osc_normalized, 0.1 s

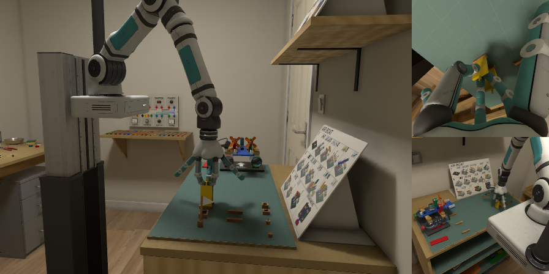R 493 -197 942, 0 0 -100, 0 -100 0, 13, tips 0 -14 147, 112 -36 130, 9 12 147, -9 13 146, -113 -37 129. Base. Camera 600 -1149 1245, -12 98 -15, 99 12 1

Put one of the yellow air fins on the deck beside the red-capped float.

[0.000, 0.000, 0.000, 0.000, 0.000, 0.000, 0.94, 0.000, 0.009, 0.000, 0.000, 0.000, 0.000, -0.006, -0.009, 0.000, 0.000, -0.006, 0.000, 0.000, 0.000, 0.000, 0.000, 0.000, 0.000]
